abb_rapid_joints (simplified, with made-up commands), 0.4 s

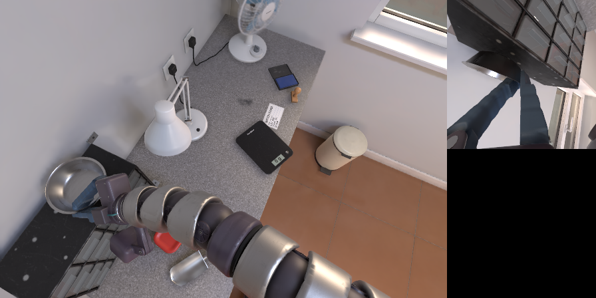R joints -57 19 -11 13 -110 -11 75, 156 863 1258, -20 79 -58, -74 -51 -43, 4. Torso joints 389. Camera 177 525 1874, 38 7 -92, 30 -95 5
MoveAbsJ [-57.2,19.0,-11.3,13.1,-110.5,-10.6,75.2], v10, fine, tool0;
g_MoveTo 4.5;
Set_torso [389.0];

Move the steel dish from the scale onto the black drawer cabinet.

MoveAbsJ [-56.2,19.2,-11.7,13.5,-106.0,-10.3,70.0], v40, fine, tool0;
g_MoveTo 0.5;
